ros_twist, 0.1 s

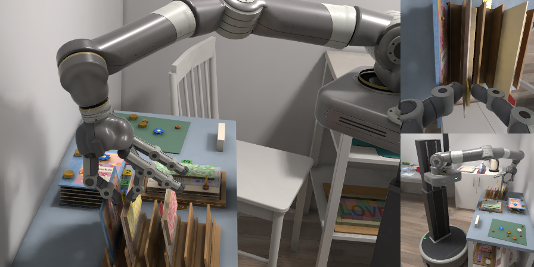R 332 616 160, -24 -17 -96, -79 -55 29, 9, tips 0 -17 176, 30 125 157, 0 15 178, -30 121 160. Base. Camera -428 1441 866, 51 -73 -45, -79 -60 7

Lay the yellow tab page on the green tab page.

twist: {linear: {x: 0.000, y: 0.000, z: 0.000}, angular: {x: 0.00, y: 0.00, z: 0.00}}
gripper: {position: 0.000}
thumb: {thumb_x: 0.000, thumb_y: 0.010, thumb_z: 0.000}
index: {index_x: 0.000, index_y: 0.000, index_z: 0.000}
middle: {middle_x: 0.000, middle_y: -0.013, middle_z: 0.000}
ring: {ring_x: 0.000, ring_y: 0.000, ring_z: 0.000}
cmd_vel: {linear: {x: 0.000, y: 0.000}, angular: {z: 0.00}}
